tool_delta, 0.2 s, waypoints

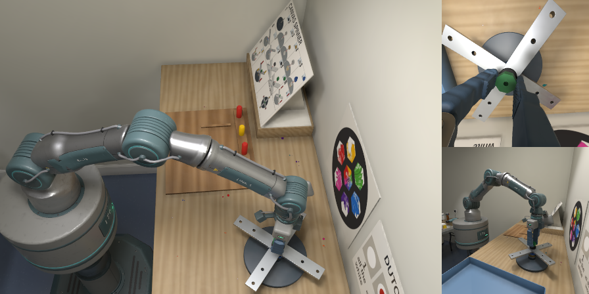R 181 1144 517, 0 100 0, 31 0 95, 34. Base. Camera 1260, 0 80 60, 100 0 0

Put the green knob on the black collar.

R493498500499500555490 B500500500
